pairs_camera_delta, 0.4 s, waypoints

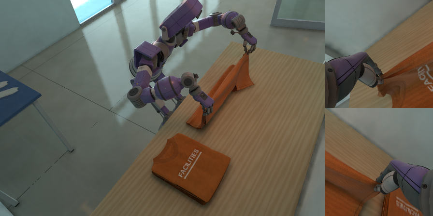R 242 16 1252, 10 67 74, 82 36 -44, 0, tips 15 36 125, 22 51 126, 4 52 127, -12 47 122. L 588 -384 1561, 11 66 74, -82 -37 45, 1, tips 14 -35 125, 21 -51 126, 4 -52 127, -13 -48 122. Base. Camera 1134, -10 -66 -74

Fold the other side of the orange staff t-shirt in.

R: position x=-38 y=-38 z=-9 rotation rx=+0.1 ry=-0.2 rz=+0.1 grip=-1 thumb thumb_x=+6 thumb_y=+44 thumb_z=-24 index index_x=-4 index_y=-26 index_z=-14 middle middle_x=+1 middle_y=-16 middle_z=-9 ring ring_x=+0 ring_y=+0 ring_z=+0 | L: position x=-37 y=-39 z=-8 rotation rx=+0.1 ry=-0.1 rz=+0.1 grip=-1 thumb thumb_x=+6 thumb_y=-42 thumb_z=-23 index index_x=-2 index_y=+24 index_z=-12 middle middle_x=+1 middle_y=+16 middle_z=-9 ring ring_x=+0 ring_y=+1 ring_z=+0
